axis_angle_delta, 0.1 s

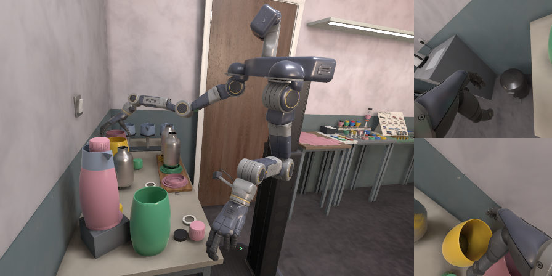R 703 -421 237, 0 1 -100, 100 9 0, 96, tips 15 -26 115, 21 120 116, 4 120 117, -12 121 113, -28 116 93. L 339 419 150, -1 0 -100, -78 -63 1, 58, tips 15 -10 124, 24 -84 125, 6 -84 125, -10 -40 66, -21 -39 59. Base. Camera 554 906 635, -28 -92 -29, -96 27 8

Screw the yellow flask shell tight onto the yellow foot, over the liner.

right position: 0.0 -0.1 -0.6; rotation: 0.60 0.29 0.75 0.2; thumb: 0.0 0.0 0.0; index: 0.0 0.0 0.0; middle: 0.0 0.0 0.0; ring: 0.0 0.0 0.0; little: 0.0 0.2 -0.1
left position: 0.0 0.0 0.0; gripper: 5.9; thumb: 0.0 0.0 0.0; index: 0.0 0.0 0.0; middle: 0.0 -0.1 0.0; ring: 0.0 0.0 0.0; little: 0.0 0.0 0.0
base: 0.0 0.0 0.0
